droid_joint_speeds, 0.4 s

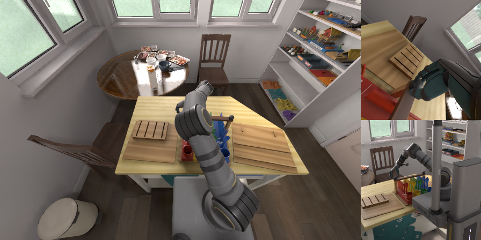R joints -42 49 -55 87 -101 -78 67, 522 147 173, -1 0 -100, 16 99 0, 21, tips 13 20 105, 18 54 106, 3 54 105. Torso joints 585. Base. Head 0 52. Camera 15 159 751, 62 0 -78, 0 -100 0

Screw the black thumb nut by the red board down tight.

[-0.86, -0.21, -0.43, 0.70, 0.21, 1.24, 1.37, 0.92, 0.000, 0.005, 0.000, 0.000, -0.002, 0.000, 0.000, -0.003, 0.000, -0.001, 0.000, 0.000, 0.000, 0.00, 0.00]
